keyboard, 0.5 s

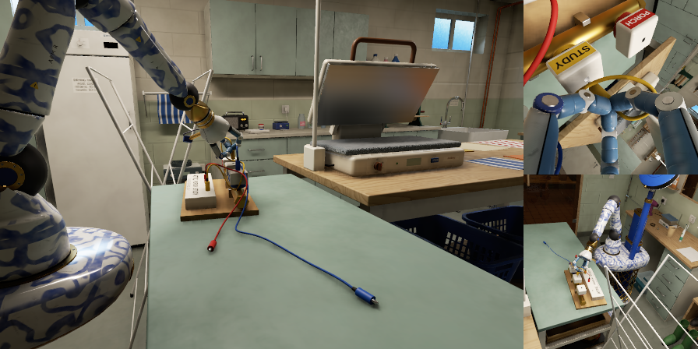R -96 139 961, 41 64 65, 33 -77 55, 1, tips 0 -8 131, 8 2 134, -8 3 134. Base. Camera 298, 0 23 97, 100 1 0

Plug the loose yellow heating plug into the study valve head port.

> d1 f7 w1 x1
